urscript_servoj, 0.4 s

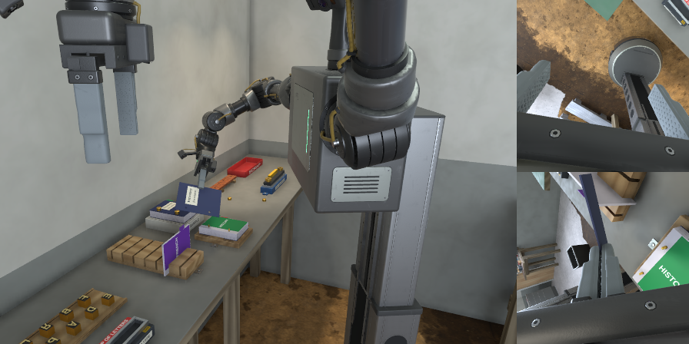R joints 65 82 -92 100 -41 41 100, 396 -403 198, 8 80 -60, 27 -60 -75, 1. L joints -14 144 25 98 -81 51 122, 426 443 574, 0 0 -100, 0 -100 0, 110. Torso joints 899. Base. Camera 307 857 668, -8 -95 -31, -100 8 2
servoj([1.1404, 1.4270, -1.6062, 1.7473, -0.7119, 0.7074, 1.7513]) # right
rq_move(253) # right
servoj([-0.2492, 2.5081, 0.4299, 1.7179, -1.4123, 0.8870, 2.1292]) # left
rq_move(0) # left
set_torso([0.899])
set_base([0.000, 0.000, 0.0000])

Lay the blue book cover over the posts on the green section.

servoj([0.8163, 1.5152, -1.7143, 1.6858, -0.1165, 0.9141, 1.9890]) # right
rq_move(255) # right
set_base([0.000, 0.000, -0.0001])
